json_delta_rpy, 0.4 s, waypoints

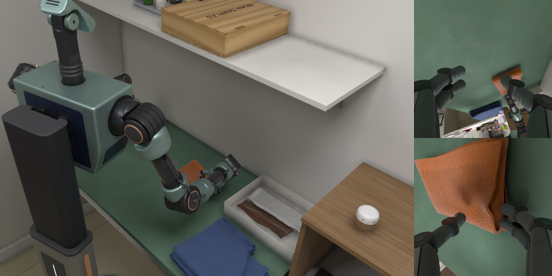R 488 -236 46, 17 52 -84, -25 -80 -55, 49, tips 0 -34 146, 12 33 147, -12 32 147. L 584 187 152, -11 -50 -86, 73 -62 27, 51, tips 0 34 145, 12 -33 147, -12 -34 147. Base. Camera -685 -837 1243, 72 38 -58, 49 -87 4

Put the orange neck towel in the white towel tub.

{"right": {"position": {"x": 0.7, "y": 1.3, "z": 1.3}, "rotation": {"roll": -0.7, "pitch": 0.2, "yaw": 0.0}, "grip": 0.40, "thumb": {"thumb_x": 0.0, "thumb_y": -1.2, "thumb_z": -0.1}, "index": {"index_x": 0.0, "index_y": 0.7, "index_z": 0.1}, "middle": {"middle_x": 0.0, "middle_y": 1.3, "middle_z": 0.0}}, "left": {"position": {"x": 0.0, "y": -0.1, "z": 0.0}, "grip": 0.41, "thumb": {"thumb_x": 0.0, "thumb_y": 0.1, "thumb_z": 0.0}, "index": {"index_x": 0.0, "index_y": 0.1, "index_z": 0.0}, "middle": {"middle_x": 0.0, "middle_y": -0.1, "middle_z": -0.1}}, "base": {"forward": 0.0, "left": 0.1, "turn_left": 0.0}}
